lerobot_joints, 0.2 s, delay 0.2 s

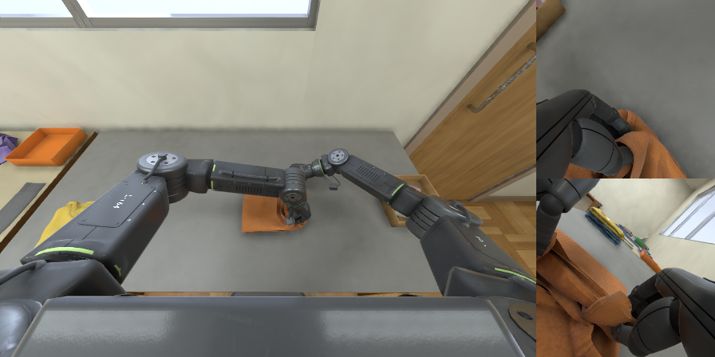R joints 47 37 -67 73 123 -55 -87, 505 -80 830, -1 41 -91, -2 91 41, 2, tips 14 35 102, 18 51 106, 4 49 105, -10 44 103, -24 46 91. L joints 68 8 -99 97 65 -68 7, 361 -79 830, -3 41 -91, -6 91 41, 1, tips 14 -35 103, 17 -50 105, 4 -47 105, -11 -44 103, -24 -45 92. Torso joints 747. Base. Head 0 54. Camera 127 -1 1407, 58 0 -82, 0 -100 0
{"right_j1.pos": 47.4, "right_j2.pos": 36.6, "right_j3.pos": -67.0, "right_j4.pos": 73.1, "right_j5.pos": 123.2, "right_j6.pos": -55.2, "right_j7.pos": -86.9, "right_grip.pos": 3, "right_thumb_x.pos": 14.2, "right_thumb_y.pos": 35.2, "right_thumb_z.pos": 102.2, "right_index_x.pos": 18.2, "right_index_y.pos": 50.8, "right_index_z.pos": 105.6, "right_middle_x.pos": 3.7, "right_middle_y.pos": 49.4, "right_middle_z.pos": 105.4, "right_ring_x.pos": -10.2, "right_ring_y.pos": 44.5, "right_ring_z.pos": 102.6, "right_little_x.pos": -23.5, "right_little_y.pos": 45.6, "right_little_z.pos": 91.4, "left_j1.pos": 68.3, "left_j2.pos": 8.3, "left_j3.pos": -99.2, "left_j4.pos": 97.0, "left_j5.pos": 65.3, "left_j6.pos": -68.2, "left_j7.pos": 6.7, "left_grip.pos": 1, "left_thumb_x.pos": 13.5, "left_thumb_y.pos": -35.2, "left_thumb_z.pos": 103.3, "left_index_x.pos": 17.4, "left_index_y.pos": -49.7, "left_index_z.pos": 105.2, "left_middle_x.pos": 3.6, "left_middle_y.pos": -47.4, "left_middle_z.pos": 104.6, "left_ring_x.pos": -10.7, "left_ring_y.pos": -43.8, "left_ring_z.pos": 102.6, "left_little_x.pos": -23.5, "left_little_y.pos": -45.0, "left_little_z.pos": 91.8, "t1.pos": 746.8, "forward.pos": 0.0, "left.pos": 0.0, "turn_left.pos": 0.0, "pan.pos": 0.0, "tilt.pos": 54.5}

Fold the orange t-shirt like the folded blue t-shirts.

{"right_j1.pos": 47.0, "right_j2.pos": 36.5, "right_j3.pos": -66.7, "right_j4.pos": 72.3, "right_j5.pos": 123.4, "right_j6.pos": -55.6, "right_j7.pos": -87.8, "right_grip.pos": 0, "right_thumb_x.pos": 14.1, "right_thumb_y.pos": 46.1, "right_thumb_z.pos": 97.8, "right_index_x.pos": 17.3, "right_index_y.pos": 39.6, "right_index_z.pos": 101.5, "right_middle_x.pos": 3.9, "right_middle_y.pos": 44.2, "right_middle_z.pos": 103.1, "right_ring_x.pos": -10.1, "right_ring_y.pos": 44.1, "right_ring_z.pos": 102.5, "right_little_x.pos": -23.5, "right_little_y.pos": 45.6, "right_little_z.pos": 91.4, "left_j1.pos": 68.0, "left_j2.pos": 7.9, "left_j3.pos": -99.4, "left_j4.pos": 96.3, "left_j5.pos": 65.1, "left_j6.pos": -67.9, "left_j7.pos": 6.5, "left_grip.pos": 0, "left_thumb_x.pos": 14.5, "left_thumb_y.pos": -47.7, "left_thumb_z.pos": 97.6, "left_index_x.pos": 16.9, "left_index_y.pos": -39.1, "left_index_z.pos": 101.3, "left_middle_x.pos": 3.9, "left_middle_y.pos": -44.3, "left_middle_z.pos": 103.5, "left_ring_x.pos": -10.7, "left_ring_y.pos": -44.2, "left_ring_z.pos": 102.5, "left_little_x.pos": -23.5, "left_little_y.pos": -45.0, "left_little_z.pos": 91.8, "t1.pos": 746.8, "forward.pos": 0.0, "left.pos": 0.2, "turn_left.pos": 0.0, "pan.pos": 0.1, "tilt.pos": 54.5}
